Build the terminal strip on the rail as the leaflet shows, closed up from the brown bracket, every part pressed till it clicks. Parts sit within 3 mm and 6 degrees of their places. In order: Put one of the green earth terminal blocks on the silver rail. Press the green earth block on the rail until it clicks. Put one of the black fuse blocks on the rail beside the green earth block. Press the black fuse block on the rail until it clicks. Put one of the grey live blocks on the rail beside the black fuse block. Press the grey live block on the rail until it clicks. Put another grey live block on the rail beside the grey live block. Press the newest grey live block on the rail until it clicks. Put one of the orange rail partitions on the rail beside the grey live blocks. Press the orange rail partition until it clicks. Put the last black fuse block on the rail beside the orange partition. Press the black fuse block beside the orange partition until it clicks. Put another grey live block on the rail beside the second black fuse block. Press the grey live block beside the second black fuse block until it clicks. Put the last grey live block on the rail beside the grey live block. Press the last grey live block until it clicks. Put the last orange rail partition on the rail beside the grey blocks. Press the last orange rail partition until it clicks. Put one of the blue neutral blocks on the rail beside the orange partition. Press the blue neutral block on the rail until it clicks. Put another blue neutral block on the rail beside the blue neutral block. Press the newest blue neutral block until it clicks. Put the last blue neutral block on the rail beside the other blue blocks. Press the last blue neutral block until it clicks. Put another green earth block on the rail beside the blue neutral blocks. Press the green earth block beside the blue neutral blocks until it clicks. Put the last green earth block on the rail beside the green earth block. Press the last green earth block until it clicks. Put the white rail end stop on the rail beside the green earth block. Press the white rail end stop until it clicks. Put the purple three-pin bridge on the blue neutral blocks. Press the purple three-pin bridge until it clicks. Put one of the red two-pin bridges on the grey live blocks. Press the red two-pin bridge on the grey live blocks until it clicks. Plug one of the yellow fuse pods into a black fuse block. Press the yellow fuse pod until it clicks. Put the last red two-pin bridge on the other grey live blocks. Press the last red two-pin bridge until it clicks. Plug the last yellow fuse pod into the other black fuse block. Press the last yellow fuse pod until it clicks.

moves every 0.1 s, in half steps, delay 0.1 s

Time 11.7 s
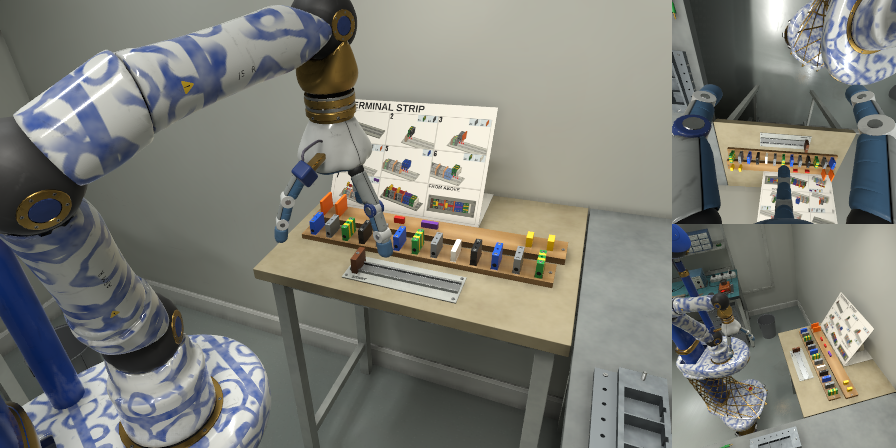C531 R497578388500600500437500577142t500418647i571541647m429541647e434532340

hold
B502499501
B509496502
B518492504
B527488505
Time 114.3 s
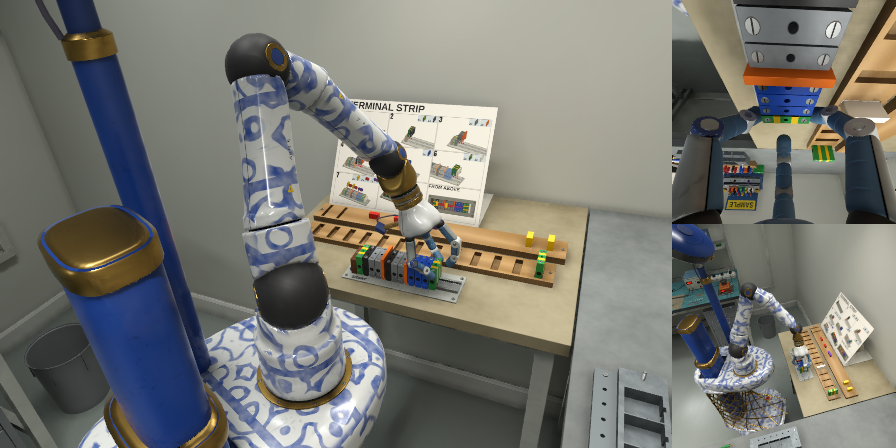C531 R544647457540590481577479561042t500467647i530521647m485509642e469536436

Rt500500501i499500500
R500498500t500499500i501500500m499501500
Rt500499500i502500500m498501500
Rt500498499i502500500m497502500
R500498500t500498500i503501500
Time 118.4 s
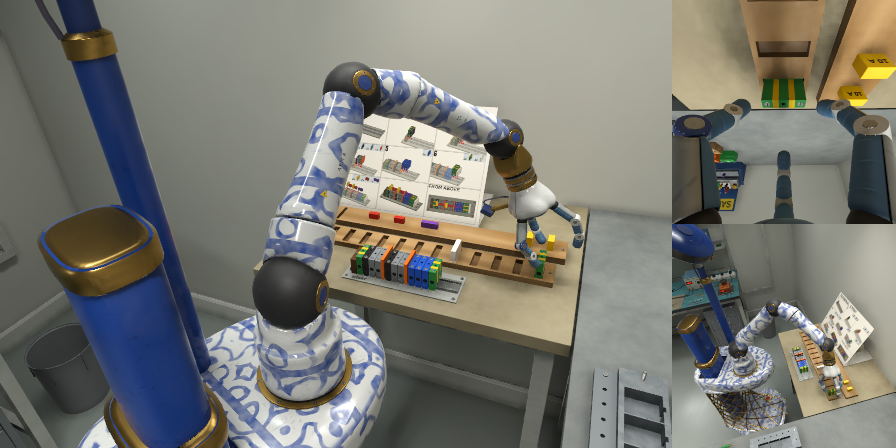C531 R600642459541589481578476558084t500450647i543525647m457525647e504553449

R499516498499502498500t500508500i493496500m507496500
R501526498t500512500i490494500m510494500
R502524499498500499500t500512500i490494500m510494500
R500516500t500513500i489494500m511494500
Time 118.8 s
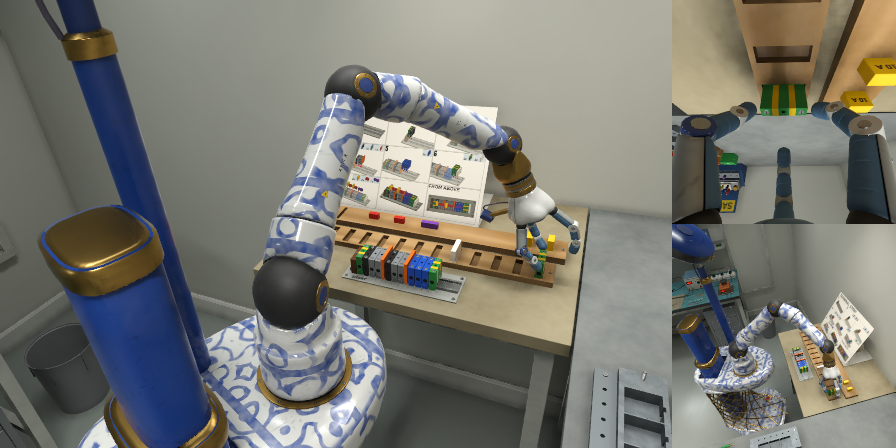C531 R600646458542589480578476557067t500459647i536521647m464521647e504554450

Rt500513500i489494500m511494500
R500502500t500500499i501500499m511494499
Rt500504498i496495498m502499499
R502498499t500508497i491491496m504498497
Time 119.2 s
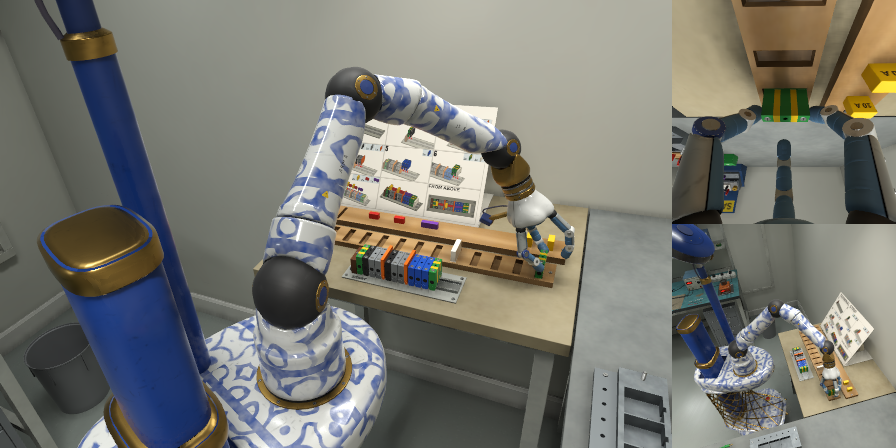C531 R600647458542588479578476558051t500464647i532521647m476514646e504555451

R500480500t500514496i485488495m508496496
R498458501t500514496i485488495m509495496
R479436500
R458428498i488485495
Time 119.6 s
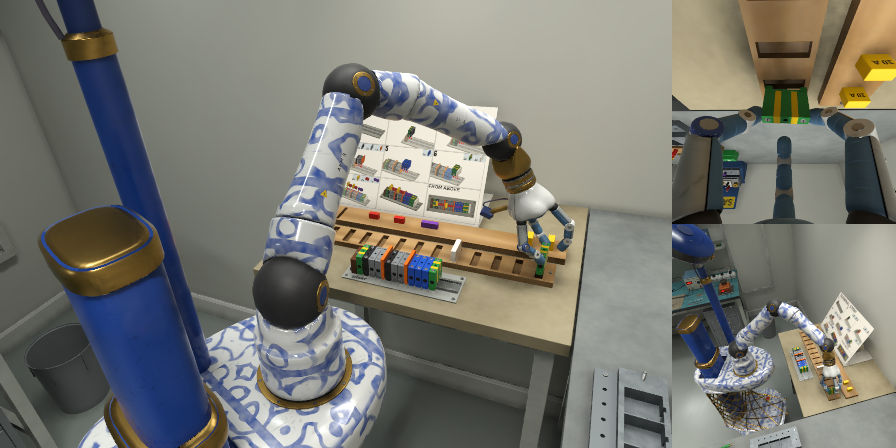C531 R600641458542588480578476558043t500466647i528522646m483510643e503553450

R426448494m500499500
R404476492
R393494491e418464476
R391500490i490483495e418468474
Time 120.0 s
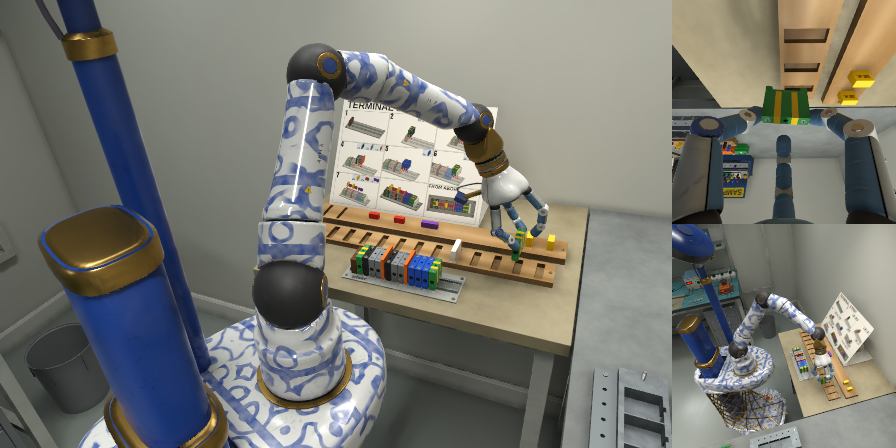C531 R580632457542588480578476558042t500466647i528522646m484509642e486541443

R391504490e422472468
R391508492e428476467
R398522492e436484473
R410534492e448494486
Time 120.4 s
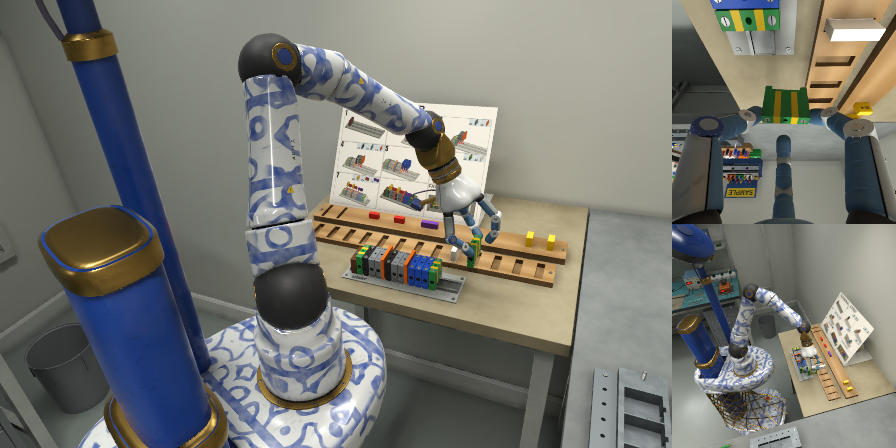C531 R560634455542589481578476558042t500466647i529522646m484509642e474537437

R440540494e467504501
R470536496e487508514
R489524499e499506511
Ri490482495e503502503
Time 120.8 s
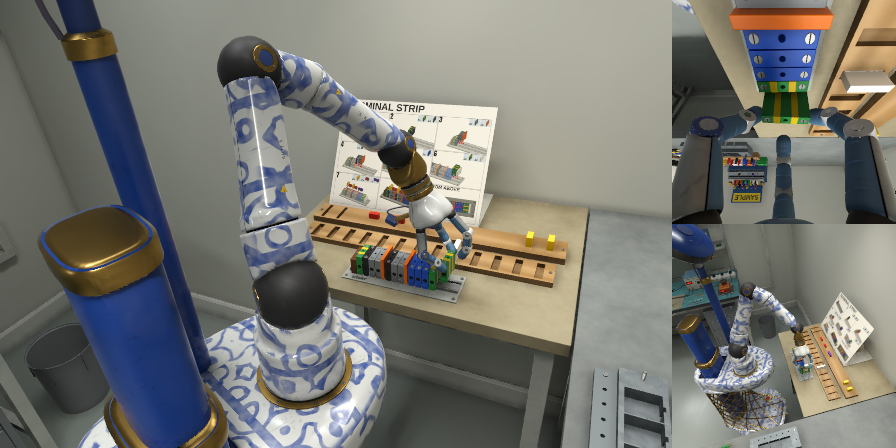C531 R549642455542589480578476558042t500466647i529522646m484509642e466537437

hold
hold
R494508502501496502500
R488516503499492504500
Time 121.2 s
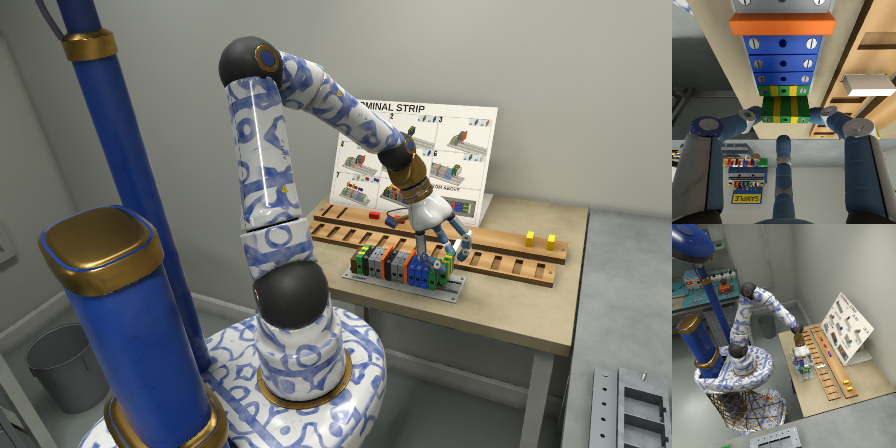C531 R549642455542589480578476558043t500466647i529521647m484509642e466537437

R490516503499492502500
R495512504
R498512501
R500512500
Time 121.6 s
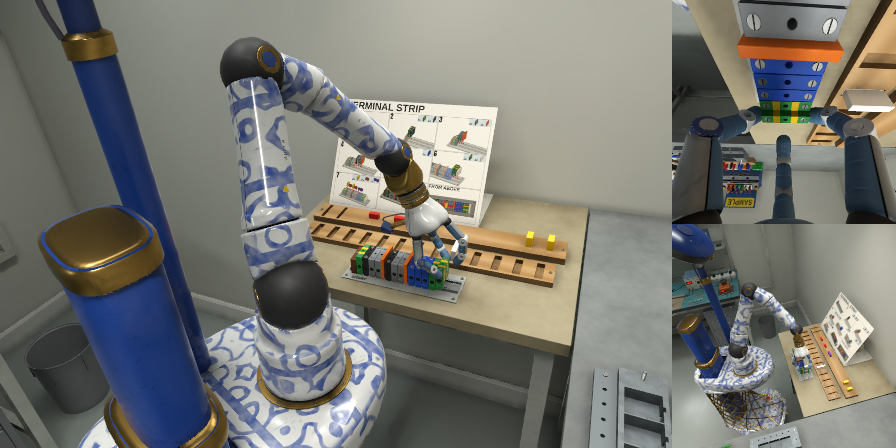C531 R547646455541589481576478561043t500466647i529521647m484509642e466538438

R500508500
hold
hold
hold
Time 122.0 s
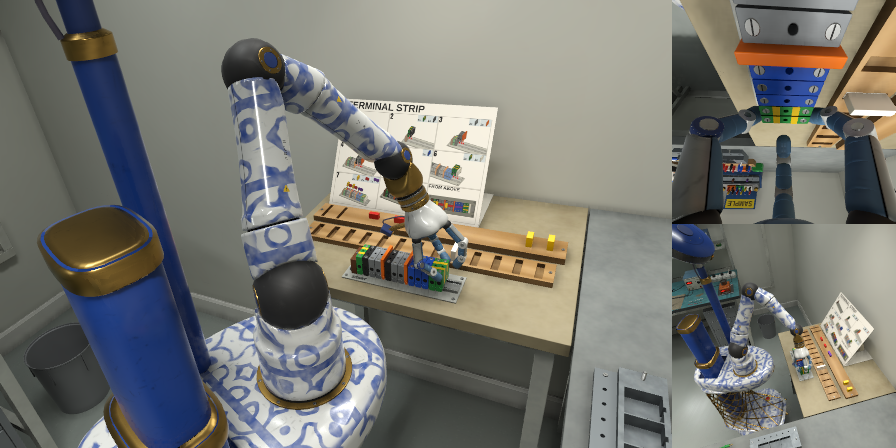C531 R547647455541589481576478561043t500466647i529521647m484509642e467538439

R500498500t500506498i494493498
Rt500500501i499500500
R500498500t500499500i501500500m499501500
Rt500499500i502500500m498501500
Rt500499499i502500500m497502500
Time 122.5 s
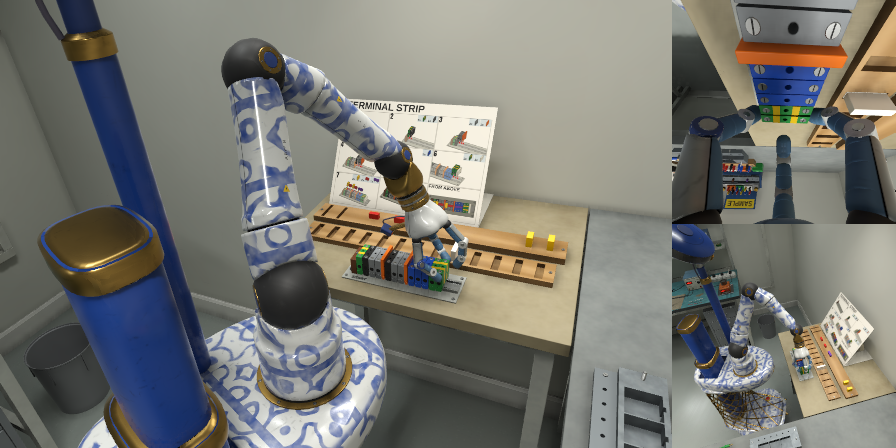C531 R547647455541589481576478561045t500464647i530522647m484509642e467538439

R500498500501498502500t500498500i502501500
R501490502502494508500t500492500i508502500m487508503
R501482504506488515500i507501500m484509504
R505478511510482522500t500496500i504499500m485509504
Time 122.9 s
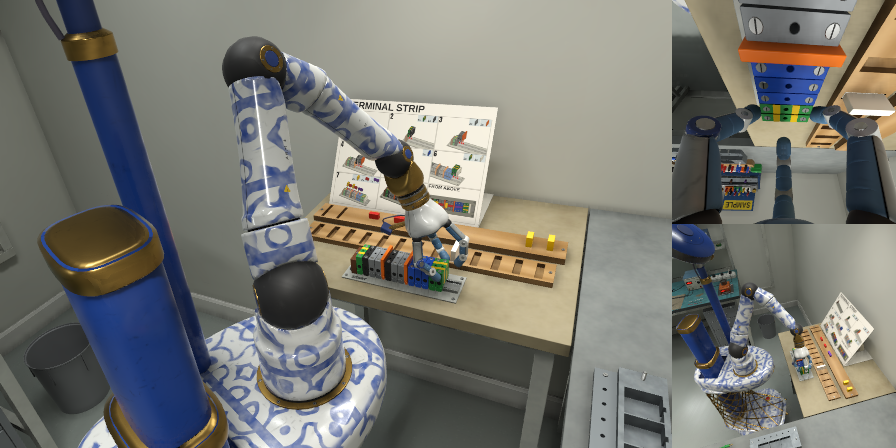C531 R547646456538591484575480563058t500459647i535523647m476513644e470535434

R510476520512480528500i500498500
R518482532515478529500t500501500
R521494538515476531500m498502500
R518504532515476531500
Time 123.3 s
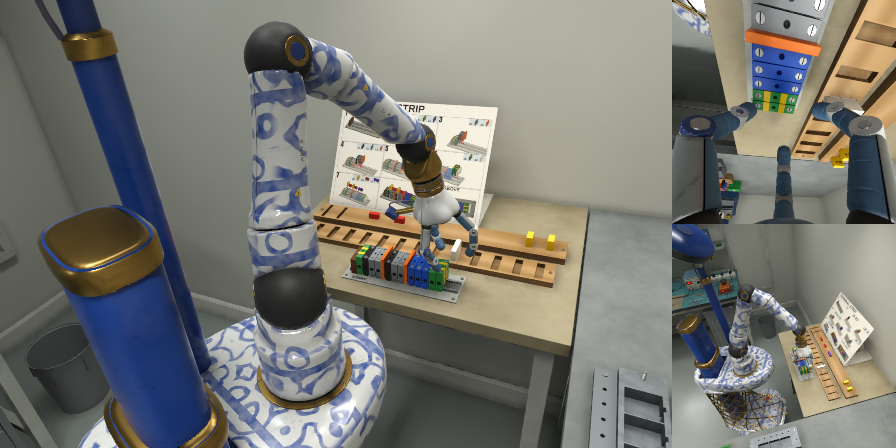C531 R549642461522598497567487573068t500457647i537522647m465520647e483532428

R511510524515478529500m499501500
R505518511509486518500
R501528502
R500530500
